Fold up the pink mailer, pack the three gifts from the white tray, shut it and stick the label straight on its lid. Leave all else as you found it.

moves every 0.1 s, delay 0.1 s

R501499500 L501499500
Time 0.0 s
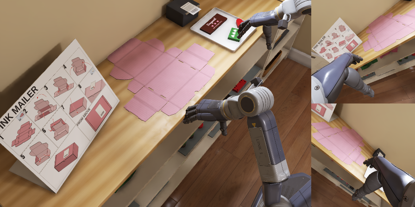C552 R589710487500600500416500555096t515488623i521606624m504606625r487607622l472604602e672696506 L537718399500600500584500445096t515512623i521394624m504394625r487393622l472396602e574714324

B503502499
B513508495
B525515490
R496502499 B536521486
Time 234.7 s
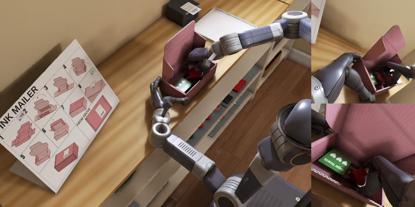C552 R538751486500600500423500564044t515507624i515587625m506544574r490540566l479539559e630705505 L513745459565522573574506433096t515522618i521385619m504388622r487390620l471394601e556745350

R501485499
R501475499
R502469498
R509469493e498485505
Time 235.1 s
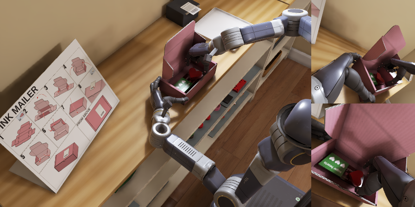C552 R538742486499600500423500564044t515507624i515587625m506544574r490540566l479539559e629702506 L513745459565522573574506433096t515522618i521385619m504388622r487390620l471394601e556745350

R517474486t501503500i500496500e501487505
R525483480t501504500i500495500e505495503
R528489477501500501500t500504500i500495500e506500501
R516480479505500506500t500504500i500496500e498495501
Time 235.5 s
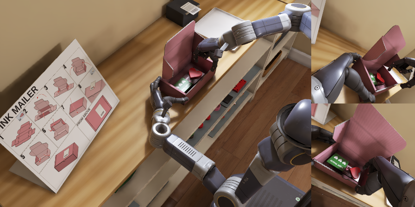C552 R548733478499600501423498564038t515510624i515582625m506544574r490540566l479539559e631699508 L513745459565522573574506433096t515522618i521385619m504388622r487390620l471394601e556745350

R501467484509500511500t500504500e488489500
R493460489511500513500t500501500e484484500
R492459493512500514500t500505500i500494500m500500499r500500499l500500499e485482500
R491459498512500515500t500501500i500498500m500499500r499500500l500499500e489482501
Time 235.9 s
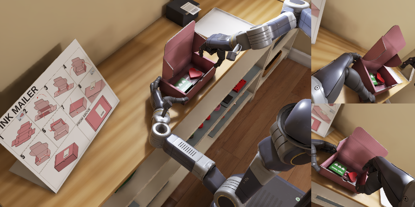C552 R545717474480597517426474562033t515514624i515578626m506544574r490540566l479539559e625692508 L513745459565522573574506433096t515522618i521385619m504388622r487390620l471394601e556745350

R490459504512500515500t500506499i500495499m500500499r500500499l500500499e494484502
R489460508512500514500t500499500i500503500m500500501r500500501l500500501e497482503
R490463508511500513500
R494477505507500509500 Lt499492502m499504501
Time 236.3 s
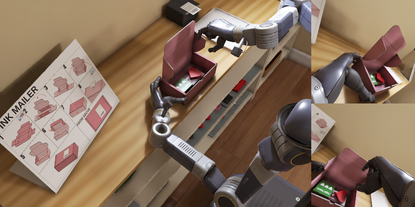C552 R540699478460586533434449555030t515515624i515578625m506543574r490540566l479539559e623685509 L513745459565522573574506433096t515522618i521385619m504388622r487390620l471394601e556745350

hold
R501499500
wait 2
Rt500497501i500504501m500500504
Rt500489501i502511501m499504521r500499513l501498505
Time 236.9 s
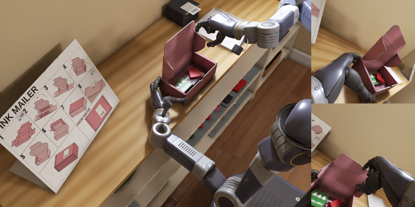C552 R539697478458584535435445553032t515514624i515580626m506543575r490540566l479539560e623684509 L513745459565522573574506433096t515522618i521385619m504388622r487390620l471394601e556745350

Rt500483500i504520499m498527542r498511539l501500525
Rt501482499i505520498m498552543r495545553l497524545
Ri504512499m499551526r496567537l492559538
Rt500490498m500532507r499553513l492561515
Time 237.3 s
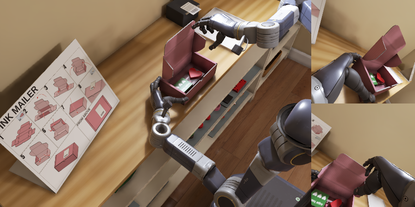C552 R539697478458584535435445553082t515495625i520602625m504581623r486566618l477550600e623684509 L513745459565522573574506433096t515522618i521385619m504388622r487390620l471394601e556745350

Ri501502499m500515499r502524499l496535497
Rm500509499r502507499l500514494
Rl501506496
R500500498501499500500t500503501i500498500m500494500r500496500l501498501
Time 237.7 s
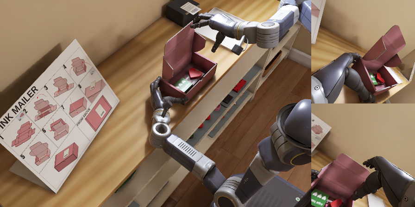C552 R539697478458584535435445553096t515488623i521602625m504605625r488606622l472602604e623684509 L513745459565522573574506433096t515522618i521385619m504388622r487390620l471394601e556745350

R497507490506496497500t500511501i500491500m500487500r500488500l500493503
R494515481511492495500m500487500r500489500
R492518477514490494500t500512500i500494498m500487500r500489500l500494503
R492519477515490494500t500511500i500492499m500488500r500489500l500491503e480492491
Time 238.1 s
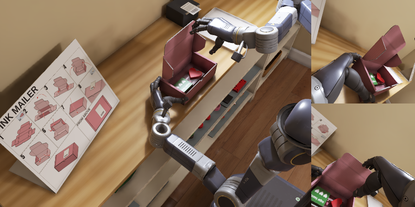C552 R537702473459582540429444541079t515499624i521592626m504593625r488595622l472596606e618683507 L513745459565522573574506433096t515522618i521385619m504388622r487390620l471394601e556745350

R492519478514490494500t500513500i500489500m500488500r500489500l500483503e480492490 Lt498492503m500504501
R492518479514490494500t500512500i500487500m500488500r500489500l500485501e481494490
R493517479514490494500t500511500i500488500m500488500r500488500l500489500e481496489
R493517479514491494500t500510500i500488500m500494500r500488500l500497500e481496490
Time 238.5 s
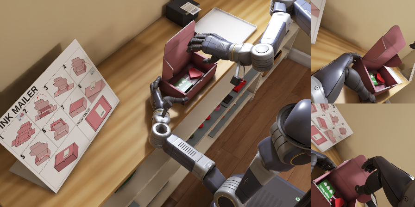C552 R533710464460575552419444517049t515513624i521579625m504577625r488580622l472578609e609680503 L513745459565522573574506433096t515522618i521385619m504388622r487390620l471394601e556745350

R493518480514491494500t500509500i500495500m500496500r500495500l500495500e481494489
R492518480514490494500t500503500i500496500m500497500r500496500
R492517480513490494500t500503500
R491518481513490494500t500502499i500497499m500499500
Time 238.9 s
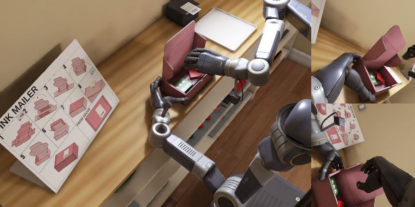C552 R529718456458567561413451493033t515522624i521570625m504570625r488571622l472572609e600678497 L513745459565522573574506433096t515522618i521385619m504388622r487390620l471394601e555745350

R489519481514490494500t500502500i500499500
R487520482514490494500t500503499i500498500m500499500e482496483
R483520487512491495500t500507499i500496500m500498500
R480519493510493495500t500500501i500501500m500500501
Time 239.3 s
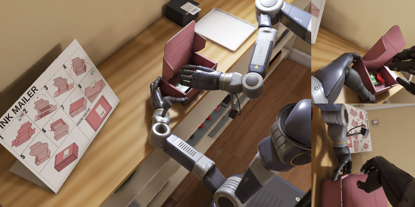C552 R523726448454557568412463471028t515525624i521568625m504569625r488570622l472572609e593677490 L513745459565522573574506433096t515522618i521385619m504388622r487390620l471394601e556745350

R480515504506496497500t500498501m500501500
R481510513502498499500m500501500
R485507518e505497506
R490505519
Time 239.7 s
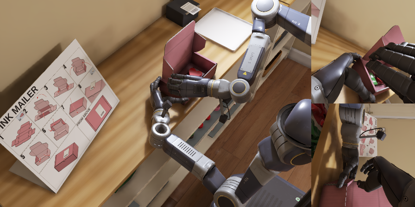C552 R514732451453553570412470464029t515525625i521569625m504569625r488570622l472572609e592678489 L513745459565522573574506433096t515522618i521385619m504388622r487390620l471394601e556745350

R500502517
R508501514
R511501513
R511501514
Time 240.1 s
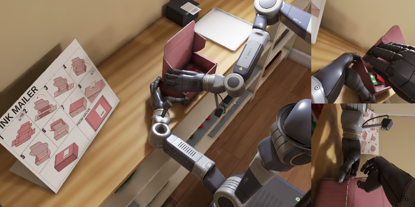C552 R514734458452554570412469464030t515525625i521569625m504569625r488570622l472572609e597677494 L513745458565522573574506433096t515522618i521385619m504388622r487390620l471394601e556745350

R510501516e512495511
R508500516e510494508
R505500517l501499500
R502500518
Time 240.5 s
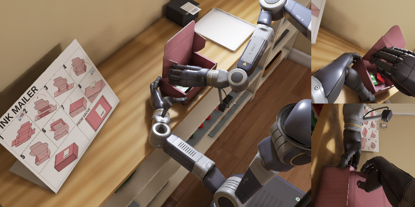C552 R517734465452554570412469464030t515525625i521569625m504569625r488571622l472572609e602675498 L513745459565522573574506433096t515522618i521385619m504388622r487390620l471394601e556745350

R499501516r500498499
R497500513
R499500508l499500500
R500500503r499499500
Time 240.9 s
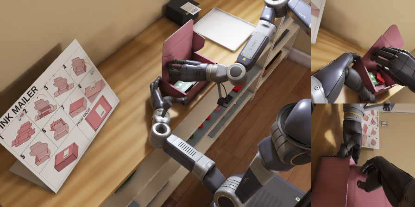C552 R517734471452553570412469464030t515525625i521569625m504569625r488570621l473571609e605675500 L513745459565522573574506433096t515522618i521385619m504388622r487390620l471394601e556745350

hold
hold
hold
Rr500501501
hold
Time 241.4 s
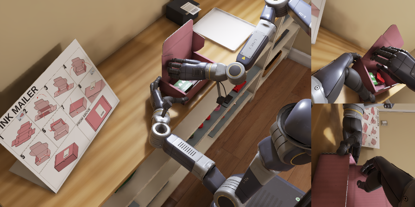C552 R517735471452554570412469464030t515525625i521569625m504569625r487569621l472571609e605675500 L513745459565522573574506433096t515522618i521385619m504388622r487390620l471394601e556745350

hold
hold
hold
Rr500502500
hold
hold
hold
hold
Rr500502501
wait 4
Rr500502500
R501499498
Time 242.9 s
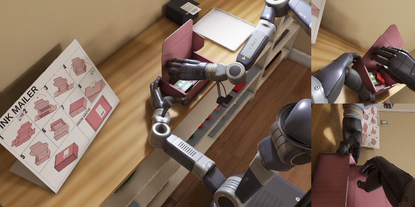C552 R517735471452554570412469464030t515525625i521569625m504569625r487570622l472571609e605675500 L513745459565522573574506433096t515522618i521385619m504388622r487390620l471394601e556745350

R503498491
R504498483e490500493
R507497479
R510495477
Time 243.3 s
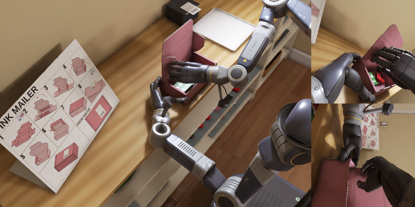C552 R518734465452554570412469464030t515525625i521569625m504569625r487571622l472571609e602675498 L513745459565522573574506433096t515522618i521385619m504388622r487390620l471394601e556745350

R514495475
R516493477499501501500r500499500e491502493 Lt497492502m501504501
R515485491494504502500
R514477504489508504500r500499500
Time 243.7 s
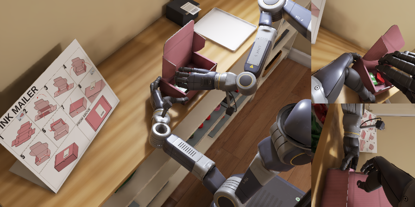C552 R524730457453556569412466467030t515525625i521569625m504569625r487571622l472571609e599676496 L513745458565522573574506433096t515522618i521385619m504388622r487390620l471394601e556745350

R514474511486510505500r500499500
R514473512486510505500e517497513
R513473512486511505500e515495512
R513473512486511504500
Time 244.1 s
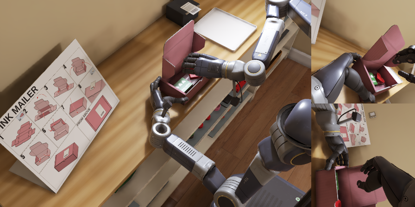C552 R530719462459567562411455490030t515525625i521569625m504569625r488570622l472571609e607675501 L513745459565522573574506433096t515522618i521385619m504388622r487390620l471394601e556745350

R513474512486510504500
R512475512486510505500
R509476513486510505500e514500508
R507477514486510505500
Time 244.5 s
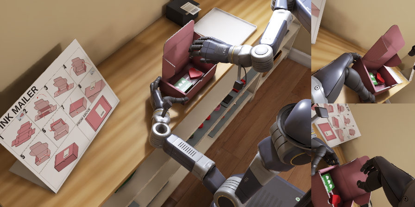C552 R535708467463577552415449514030t515525625i521569625m504569625r488570622l472571609e614675506 L513745459565522573574506433096t515522618i521385619m504388622r487390620l471394601e556745350

R505479515486510505500
R504481515486510505500
R502481516486511505500
R501482517486511505500
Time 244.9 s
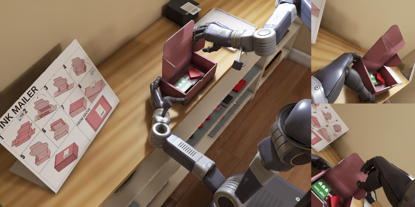C552 R536700473464584540423449538030t515525625i521569625m504569625r488570622l472571609e619677508 L513745459565522573574506433096t515522618i521385619m504388622r487390620l471394601e556745350

R501482517486510504500e508502503
R502483515487509504500e507502503
R502489509493506503500e504501501 Lt499492502m500504501e496498498
R501496503498502501500
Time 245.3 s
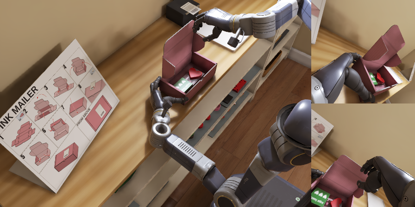C552 R537694479464588530432453556030t515525625i521569625m504569625r488570622l472571609e622679509 L513745459565522573574506433096t515522618i521385619m504388622r487390620l471394601e555745350

hold
hold
R491500507497500497500t500503500i500496500m500496500r500496500l500496500
R482500515495500494500t500505499i500498500m500499500
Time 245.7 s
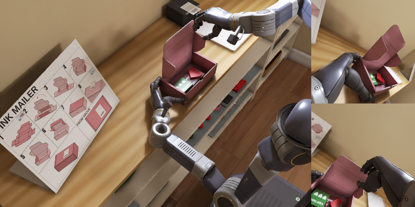C552 R535694481466590528431456557028t515525625i521568625m504569625r488569622l472571609e621679509 L513745459565522573574506433096t515522618i521385619m504388622r487390620l471394601e555745350

R478500518494500492500t501514497i500494499m500497499
R478499518494500492500t500503499i500498500m500499500e493494498
R480500517494500493500t501510497i500494498m500496499
R482502515494500494500t500498501i500499500m500500501
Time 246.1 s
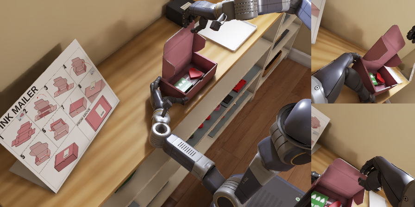C552 R526694489477595519427470561015t516534623i521563625m504566625r488566622l472568609e618677507 L513745459565522573574506433096t515522618i521385619m504388622r487390620l471394601e555745350

R488506510496500496500t499494502i500502501m500500501
R494510505499500498500
R499513502
R501512500500500500500
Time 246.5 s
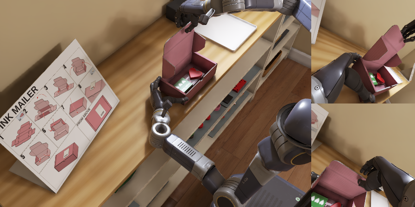C552 R522699492481597516425476562021t515529624i521565626m504566626r488566622l472568609e616679507 L513745459565522573574506433096t515522618i521385619m504388622r487390620l471394601e555745350

hold
R501501500
hold
Rt500506500i500494500m500494500r500495500l500495500
hold
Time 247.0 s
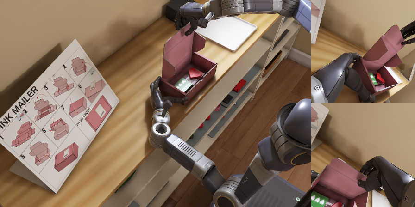C552 R522700492481597515425476562019t515530625i521564626m504564626r488565622l472566609e616680507 L513745459565522573574506433096t515522618i521385619m504388622r487390620l471394601e555745350

Rt500506500i500494500m500494500r500495500l500494500
Rt500505500i500494500m500494500r500495500l500494500
Rt500505500i500494500m500494500r500495500l500494500
Rt500505500i500493500m500494500r500495500l500494500
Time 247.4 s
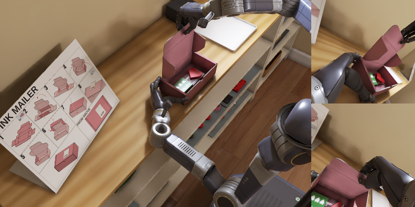C552 R522700492481597515425476562004t515537625i521556626m504556626r487558622l472558609e616680507 L513745459565522573574506433096t515522618i521385619m504388622r487390620l471394601e555745350

Rt500505499i500495499m500495499r500495500l500495500
Rt501506498i500496498m500498499r500492500l500493500
R501500499t502517493i499492496m500496497l501498499
Rt503527488i499488495m500495497r501496498l501497499
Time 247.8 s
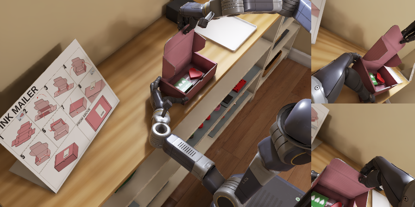C552 R522700492481597515425476562000t515538625i521552625m504552625r487552623l472553610e616680507 L513745459565522573574506433096t515522618i521385619m504388622r487390620l471394601e555745350

Rt504530486i499488495m501495497r501495497
Ri499487494m501494497l501498499
Rr501495498l502497499
hold
Rl501498499
R503500498503501504500
R506501495507501509500e509504504
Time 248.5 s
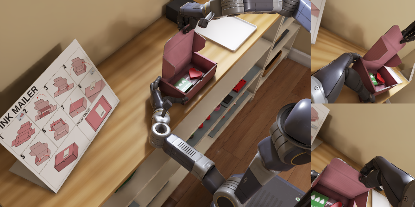C552 R522701492481597516425475561000t515539624i521551625m504552625r488552622l472554609e617680507 L513745459565522573574506433096t515522618i521385619m504388622r487390620l471394601e555745350

R509502493510501513500e511506504
R511504492511501514500
R511506492511501514500
R510509492511501514500
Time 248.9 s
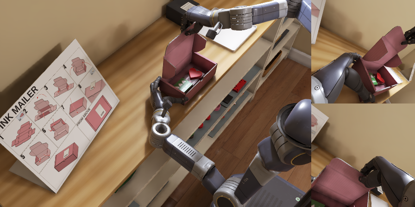C552 R525701489464588530432453556000t515539624i521552625m504552625r488552622l472555609e622684509 L513745459565522573574506433096t515522618i521385619m504388622r487389620l471394601e555745350

R510513493511501514500
R509516493511501513500e507517500
R508520494510501513500t503527487m500494497r501493497l502496499e505518498
R507525496510501513500i498485493m500492496r501494497l501497499e504521496
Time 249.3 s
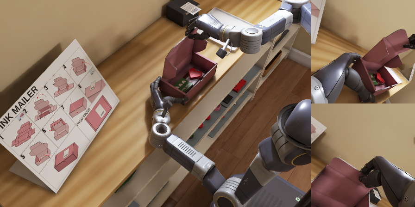C552 R529703486446572545444430545000t515541624i521553625m504553625r487553623l472556610e625690509 L513745458565522573574506433096t515521618i521384619m504388622r487389620l471394601e555745350

R505527497510501513500e503523495
R504527498510501513500e502522494
R503526500510501514500m501493497r500497499e500521493
R502526501510501513500e497519492
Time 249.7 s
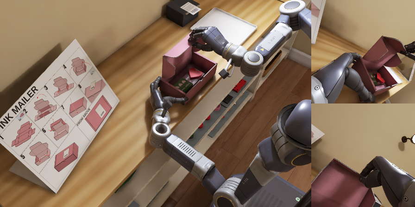C552 R530710484433550555461413532000t514540624i517552625m504554625r488552622l473553609e626699506 L513745458565522573574506433096t516522618i521384619m504388622r487389620l471394601e555745350

R500528502510500512500e495518491
R498531504509500512500m501490496r501495498e493518490
R497528504506500508500
R498520503
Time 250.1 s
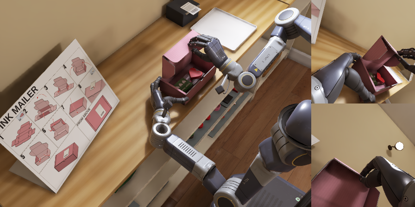C552 R530717485425523562482403514004t515540624i516557626m504560627r487557624l473553609e623705503 L513745458565522573574506433096t516522618i521384619m504388622r487389620l471394601e555745350

hold
Lt497492502i501508503m500504500
hold
hold
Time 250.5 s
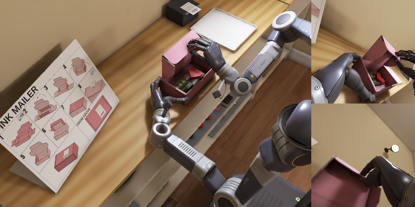C552 R530718485425519563485402512005t515539624i516558626m504561627r487557624l473553609e622706502 L513745458565522573574506433096t516522618i521385619m504388622r487389620l471394601e555745350

hold
hold
R500508502495500496500t502515495i502489497m500492498r501495498
R501503501494500494500t499500500i500499500m500499500r500499500
R501497501494500493500t500499500i499501500m500501500r500502500l500502500
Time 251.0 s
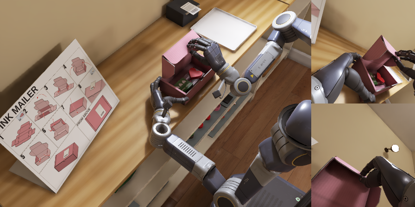C552 R530718485425522563483402514006t515539624i517559627m504562628r487558624l473553609e623705503 L513745458565522573574505433096t516522618i521385619m504388622r487390620l471394601e555745350

R502491501494500494500t500498499i499502499m500502499r500503500l500503500 Lt496492502r501508502
R506490497495500495500t500497499i499503499m500504499r500504500l500505500
R513493491495500495500t500492500i500508499m500506499r500510499l499510500
R516493488494500493500t500485501i502515499m500508499r501515499l499513501e505496503
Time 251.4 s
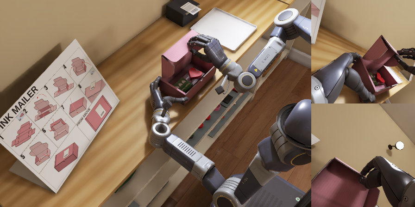C552 R531715483427532560475405520013t514535624i516563626m504565627r487562624l473557609e626704504 L513745459565522573574505433096t515522618i522385619m504388622r488389620l471394601e555745350

R517489488492500491500t501486501i502511499m500508499r501511497l499515501
R514484490491500489500i503505500r501507498l500511500
R510479494489501487500i503500500m500501499r500501499l500507500
R506476497489500486500e499489503
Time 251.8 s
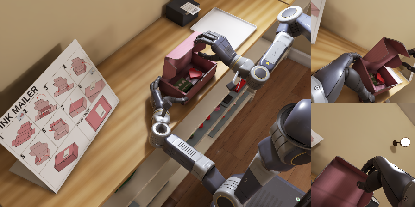C552 R538710479433550555462414532038t515521625i519574625m504574626r488575621l472574609e628701506 L513745459565522573574506433096t515522618i522385619m504388622r488389620l471394601e555745350

R505475498489500486500l500501500e496486504
R504476499488500486500i501500500e493487502
R502478500488500486500e491486502 Lt499492503i499508503
R498482504488500486500e490487500
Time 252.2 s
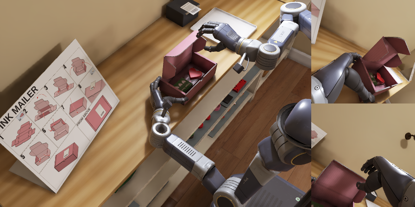C552 R540701478447572544445431547038t515520625i521573625m504573625r488574621l472576609e625695507 L513745459565522573574505433096t515522618i522385619m504388621r488389620l471394601e555745350

R492486508488500485500
R488489512488500485500
R485492515489500486500
R488495512491500490500
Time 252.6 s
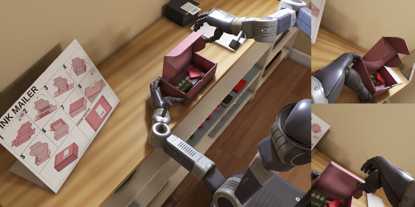C552 R536695482465589529432454557038t515520625i521573625m504573625r488574621l472576609e620690507 L513745459565522573574506433096t515522618i521386619m504388622r488390620l471394601e555745350

R495497505
R500499501499500499500
R501500500
hold
